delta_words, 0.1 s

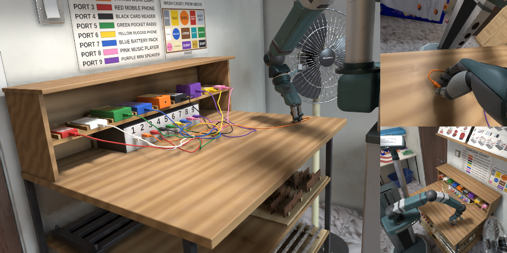R 360 312 1195, 19 95 25, 4 25 -97, 5, tips 15 35 124, 24 56 125, 6 55 126. Base. Camera 1117, -2 25 97, 100 8 0

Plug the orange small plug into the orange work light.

R left 27 down 4 near 1 tipnear 3 ccw 8 tipleft 1 close 5t501512496i499495498m500495497 B500500500
